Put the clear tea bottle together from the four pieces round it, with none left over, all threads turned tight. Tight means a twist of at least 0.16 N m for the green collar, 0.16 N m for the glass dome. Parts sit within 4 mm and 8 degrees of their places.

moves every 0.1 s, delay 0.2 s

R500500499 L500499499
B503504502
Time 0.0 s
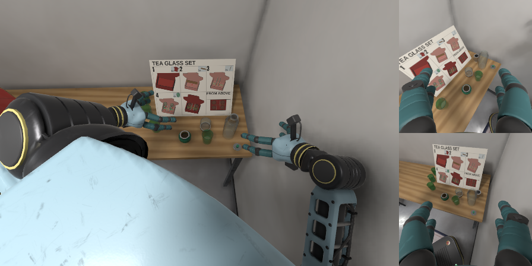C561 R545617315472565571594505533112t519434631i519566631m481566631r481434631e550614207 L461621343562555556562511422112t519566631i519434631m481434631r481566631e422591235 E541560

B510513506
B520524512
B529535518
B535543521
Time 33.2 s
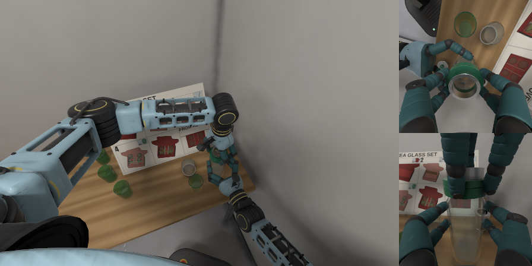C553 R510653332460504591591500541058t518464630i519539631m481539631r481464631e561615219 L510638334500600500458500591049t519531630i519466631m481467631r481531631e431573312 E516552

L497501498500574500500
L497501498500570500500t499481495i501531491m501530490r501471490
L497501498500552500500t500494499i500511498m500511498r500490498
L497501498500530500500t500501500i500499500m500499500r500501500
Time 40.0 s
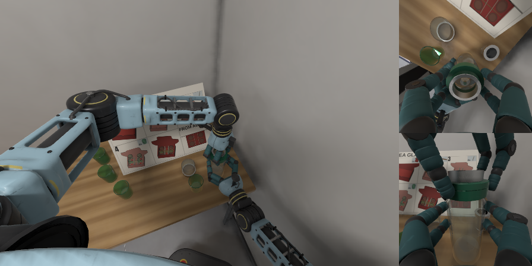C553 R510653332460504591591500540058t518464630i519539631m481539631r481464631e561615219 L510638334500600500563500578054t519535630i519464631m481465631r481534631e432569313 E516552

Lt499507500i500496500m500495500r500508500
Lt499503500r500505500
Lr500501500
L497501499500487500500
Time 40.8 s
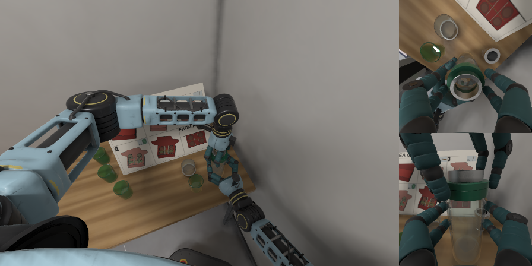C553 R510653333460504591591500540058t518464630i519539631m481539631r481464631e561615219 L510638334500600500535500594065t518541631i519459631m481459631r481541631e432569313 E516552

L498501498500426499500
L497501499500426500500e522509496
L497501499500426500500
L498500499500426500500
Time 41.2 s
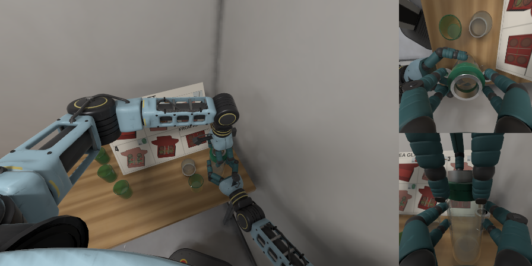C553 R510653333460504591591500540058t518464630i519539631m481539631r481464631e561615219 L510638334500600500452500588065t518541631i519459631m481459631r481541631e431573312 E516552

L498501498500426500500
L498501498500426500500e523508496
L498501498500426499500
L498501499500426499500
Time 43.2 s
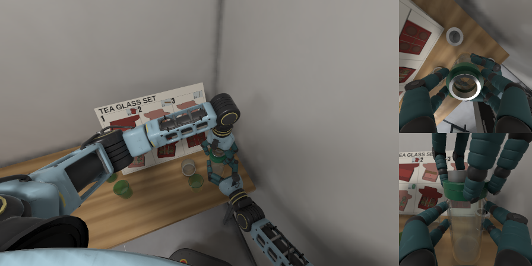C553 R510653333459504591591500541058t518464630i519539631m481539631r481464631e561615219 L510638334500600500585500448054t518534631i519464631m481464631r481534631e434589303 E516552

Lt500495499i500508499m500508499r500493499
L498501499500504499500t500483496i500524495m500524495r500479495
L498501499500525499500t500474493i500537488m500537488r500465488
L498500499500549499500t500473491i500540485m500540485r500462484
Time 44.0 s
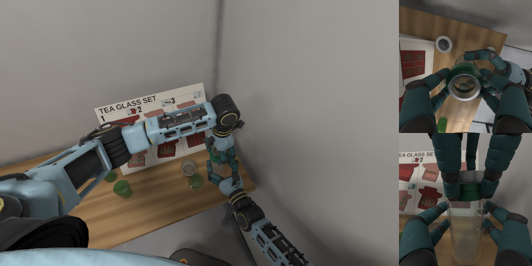C553 R510653333460504591592500540058t518464630i519539631m481539631r481464631e561615219 L510638334499600500534500406049t519531630i519466631m481467631r481530631e433586305 E516552

L498500499500576499500
L498500499500576500500
L498500499500576500500e521484508
L499500498499576500500
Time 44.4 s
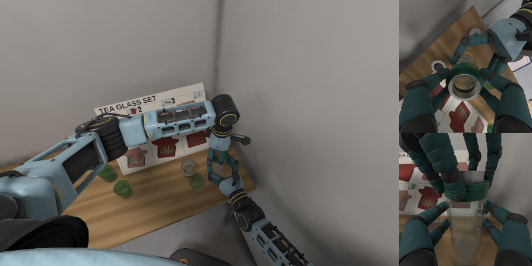C553 R510653333460504591592500540058t518464630i519539631m481539631r481464631e561615219 L510639334500600501449500414049t519531630i519466631m481467631r481530631e432582308 E516552

L499500498499576500500
L498500498499576500500
L498500498500576500500
L498500498500576500500e522488505
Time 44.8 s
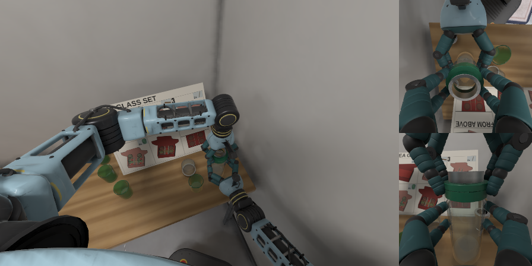C553 R510653332460504591591500540058t518464630i519539631m481539631r481464631e561615219 L510639334500600500401500486049t519531630i519466631m481467631r481530631e431577310 E516552

L498500498500576500500
L498500498499576500500
L498500498499576500500
L498500498500576500500
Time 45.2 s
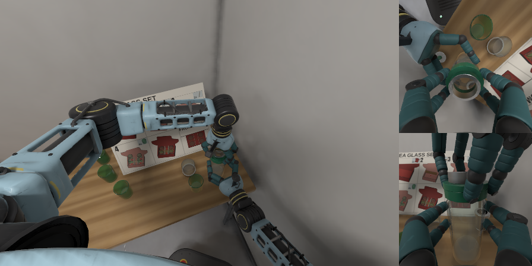C553 R510653332460504591591500540058t518464630i519539631m481539631r481464631e561615219 L510639334500600501427500569049t519531630i519466631m481467631r481530631e431573312 E516552

L498500497500576500500
L497500497500574500500e524491503
L497500497500565501500
L497500498500554500500
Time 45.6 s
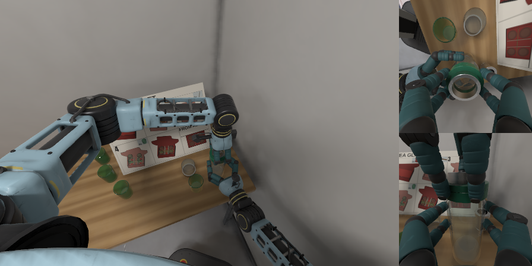C553 R510653332460504591591500540058t518464630i519539631m481539631r481464631e561615219 L510639334500600500508500600049t519531630i519466631m481467631r481530631e431571313 E516552

L497500498500541500500
L497500498500529500500
L497500498500517500500
hold
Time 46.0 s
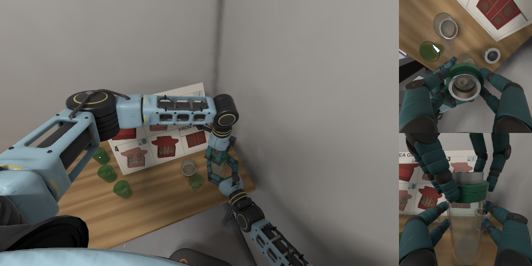C553 R510653332460504592592500540058t518464630i519538631m481539631r481464631e560615219 L510639334500600500558500582049t520531630i519466631m481467631r481530631e432569313 E516552

Li501539485m501538485r501463485
Li501539485m501538485r501463485
R499499499500500500500 L497500498500500500500i501539485m501538485r501463485
Li501539485m501538485r501463485
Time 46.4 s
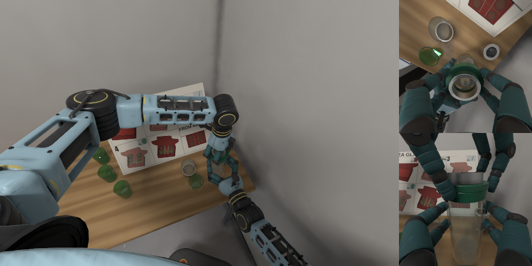C553 R510653332461504592592500539058t518464630i519538631m481539631r481464631e560616219 L510639334501600500562500578049t520531630i519466631m481467631r481530631e432569313 E516552

Li502539485m502538485r502463485
Li502539485m502538485r502463485
Li502539485m502538485r502463485
R499499499500500500500 L498500498500500500500i502539485m502538485r502463485
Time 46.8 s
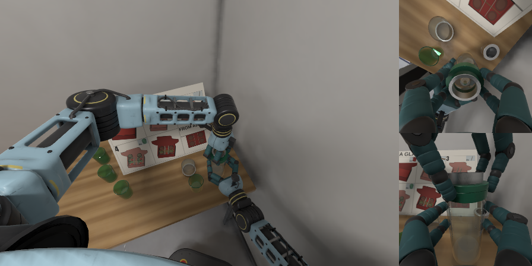C553 R511653332462504592592499538058t518463630i519538631m481539631r481464631e559616218 L511639334501600500562500578049t520531630i519466631m481467631r481530631e432569313 E516552

Li502539485m502538485r502463485
Li502539485m502538485r502463485
Li502539485m502538485r502463485
Li502539485m502538485r502463485
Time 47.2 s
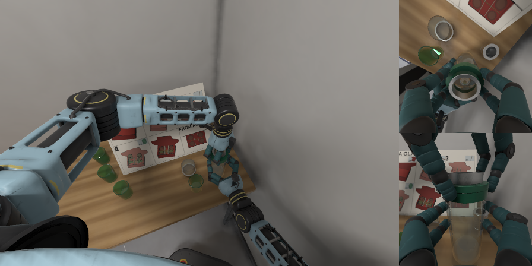C553 R511653332462505593593499538058t518464630i519538631m481539631r481464631e559616218 L511639334501600499562500579049t520531630i519466631m481467631r481530631e432569313 E516552

R499499499500500500500 Li502539485m502538485r502463485
Li502539485m502538485r502463485
Li502539486m502538485r502463485
L497500498i502539486m502538485r502463485
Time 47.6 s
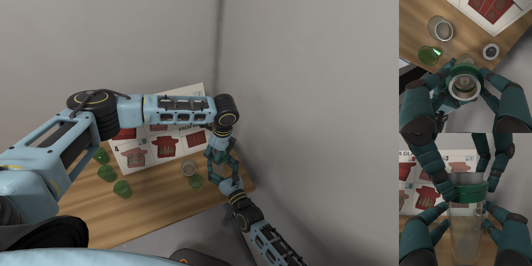C553 R511653332463505593593499537058t518463630i519538631m481539631r481464631e559616217 L511639334501600500562500578049t520531630i519466631m481467631r481530631e432569313 E516552

Rt500516498i500475496m500474495r500525494 Lt499485497i502525494m502525494r502476494
R498499498t500503500i500496500m500496500r500504500 L496500498500499500500t500497500i500504500m500504500r500496500
R497500498t500498500i500502500m500502500r500498500 Lt500502500i500498500m500498500r500502500
R496500498501499501500t500497500i500504500m500504500r500497500 Lt500503500i500496500m500496500r500503500
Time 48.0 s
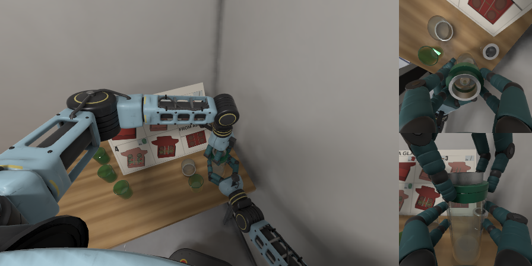C553 R511653332463505593593499537060t518462631i519539631m481539631r481463631e559616217 L511639334501600500562500579050t520532630i519466631m481467631r481531631e432569313 E516552

R497500498t500493500i500508500m500507500r500493500 L496499498500496501500t500507500i500493500m500493500r500508500
R498500495t500485500i500515500m500515500r500484500 L497493498500487501500t499509500i500491500m500491500r500510500
R501499490t500488500i500510500m500510500r500488500 L497486499500475500500t499508500i500495500m500494500r500510499
R504499481t500494500 L497478500500460500500t499503501i500499500m500498500
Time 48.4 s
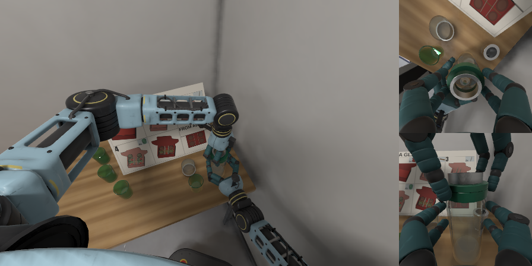C553 R511653332462504592593499538076t518454631i519547631m481547631r481455631e559616218 L510638334500600499558500582064t520540631i519459631m481460631r481539631e432569313 E516552

R510500470498500498500t500512500i500489500m500489500r500511500 L498475502499448499500r500501500
R517501458495500493500r500511500 L499476506498441499500t500499500
R521503456490500487500t500512500i500489500m500488500r500511500 L500480510498439498500t500499500i500502500m500502500r500496501e523497501
R519506468484499481500t500512500i500489500m500489500r500511500 L501486514497438497500t500491499i500515499m500515499r500485499e524497501
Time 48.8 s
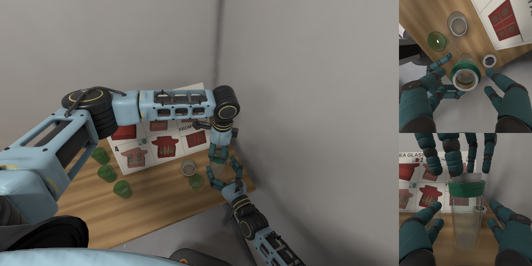C553 R515653324462507592593498538071t518457631i519545631m481545631r481456631e563615209 L511630335502600499507501600069t519543631i519458631m481458631r481544631e431568313 E516552

R515508485478497478500t500512500i500489500m500489500r500511500 L501490517497438497500t500498500i500503500m500503500r500497500
R512508498474494478500t500512500i500488500m500488500r500512500 L500495521497438496500t500487499i500519498m500518498r500481498
R512508503471492479500t500511500i500488500m500488500r500512500 L500499523497438496500t500501500i500497500m500496500r500503500
R513506504469491482500t500505500i500489500m500489500r500511500 L501502523496438496500t500502500
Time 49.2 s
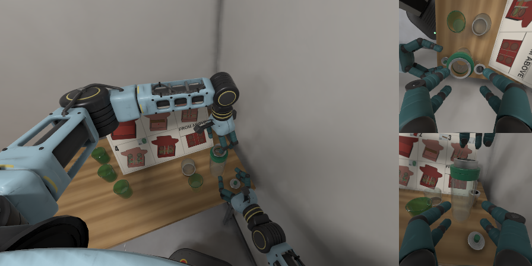C553 R521656317464536586589486543045t518471631i519532631m481533631r481468631e558614197 L511626341506600498439505579053t519536631i519467631m481467631r481534631e431567315 E516552

R513504502468491485500t500505500i500494500m500494500r500506500 L502503521496438496500
R514502500468489488500t500502499i500497499m500497499r500503499 L503503519496438496500i500495500m500496500
R513500499470489491500t500508498i500490497m500491497r500510497 L503504518496439495500
R512500499474489494500t500502500i500496499m500496499r500504499 L504506517496439495500e533503497
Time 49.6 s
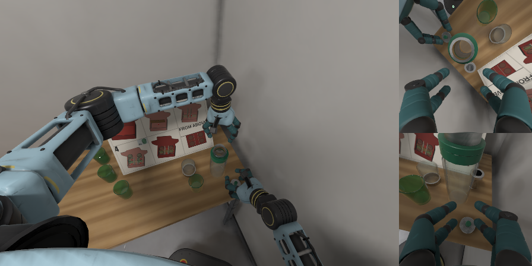C553 R527658317466570563582488557028t518478631i519523631m481523631r481477631e560615205 L513626349511599499402510518058t519538631i519463631m481463631r481537631e433569313 E516552

R508500499481491496500t500504499i500492498m500492498r500508498 L504508517495439495500e534501497
Rt500497501i500503501m500502501r500497501 L503509515494439495500
R500500498495497499500 L503510512494439495500
L504511507494439495500
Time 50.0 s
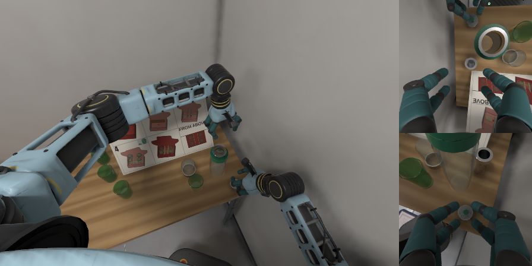C553 R530658317465584541575498566018t518482630i519517630m481517630r481484630e565614217 L515629356515599503416514448060t519538631i519462631m481462631r481538631e436571312 E516552

L506512503494440495500
R498501498 L507514500493441495500
L508515497493441495500e540503492
L508517494493441495500
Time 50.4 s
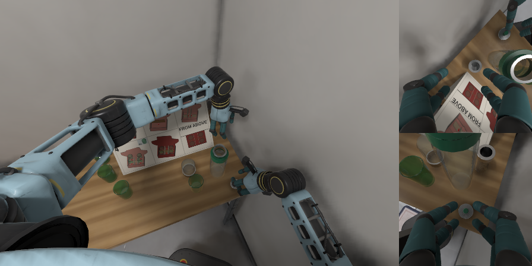C553 R531658317465585540574499567025t518479631i519521631m481520631r481480631e566614218 L516634360515599505473509404060t519538631i519462631m481462631r481538631e439575311 E516552

L507519490494441496500
L505522486494442498500
L505523482495447499500
L505519481497457500500
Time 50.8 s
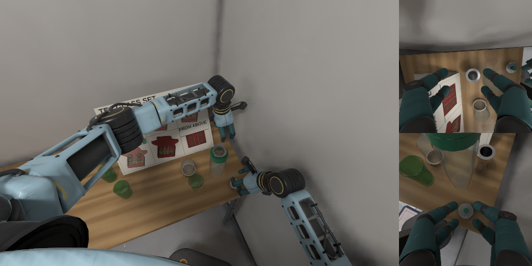C553 R530658317465585540574499567025t518479631i519521631m481520631r481479631e565614218 L517642360513599507544501410060t519538631i519462631m481462631r481538631e443579309 E516552

L507512482499470499500
L507503485500485499500
hold
L509492489501502497500
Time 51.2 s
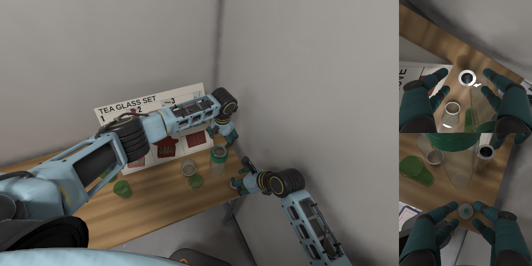C553 R530658317465585540574499567025t518479631i519521631m481520631r481479631e565614218 L516650358506599508579500439060t519538631i519462631m481462631r481538631e446582306 E516552

R498501499
hold
hold
hold
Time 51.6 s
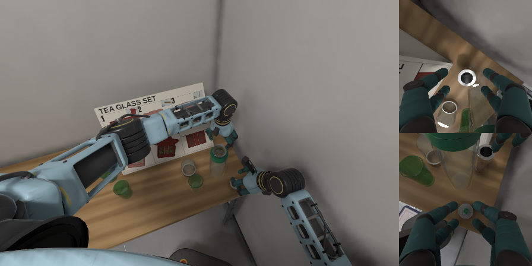C553 R530658317465585540574499567025t518479631i519521631m481520631r481479631e565614218 L515650358506600508581500441060t519538631i519462631m481462631r481538631e446582306 E516552

L511490489
R499501498 L512489489
hold
hold
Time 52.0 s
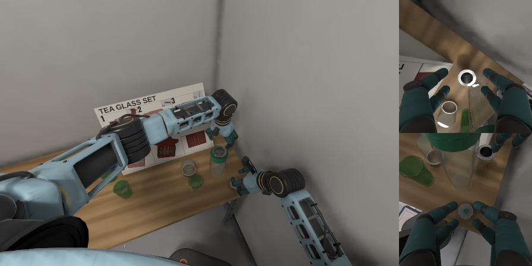C553 R531658317465585540574499567025t518479631i519521631m481520631r481479631e565614218 L516650358506600508581500441060t519538631i519462631m481462631r481538631e446582306 E516552

hold
L512497489
L515504488502505496500
L516510488
